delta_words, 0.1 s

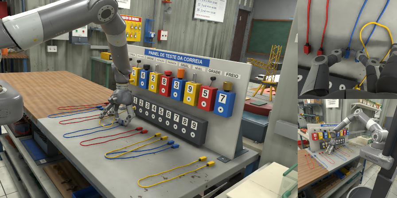R -93 445 1136, 7 100 2, -83 5 55, 8, tips 0 -16 174, 30 121 160, 0 16 176, -30 120 161. Base. Camera 467, 2 27 96, 100 -9 0

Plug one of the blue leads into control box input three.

R right 3 up 22 near 4 tipaway 0 close 8t500530484i500492506m500456473r500492506 B500500500
